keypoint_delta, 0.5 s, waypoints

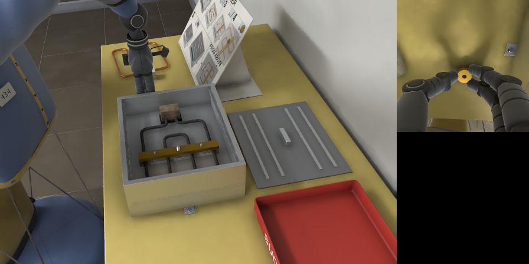R -196 731 1030, 0 100 0, 20 0 -98, 17, tips 0 -20 176, 15 20 177, -15 19 178. Camera 1580, -3 65 76, 100 5 0

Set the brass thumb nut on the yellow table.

R500502500503500485497500515t500506498i500494498m500495499
